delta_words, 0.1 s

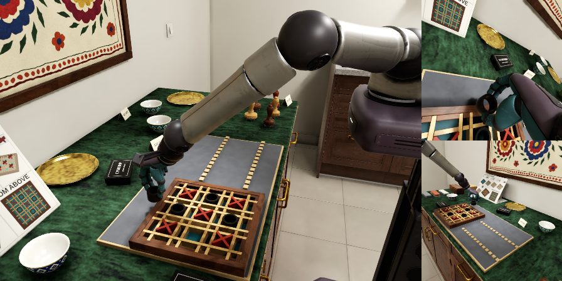R -164 537 745, -1 100 0, -68 -1 74, 38, tips 15 20 124, 24 73 125, 6 73 125, -10 41 57, -21 41 52. Base. Camera 643, 0 46 89, 100 1 0

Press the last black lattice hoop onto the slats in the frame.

R right 49 up 1 near 45 tipaway 0 close 14t501520495i499490498m500490497r499501499l500500500 B500500500
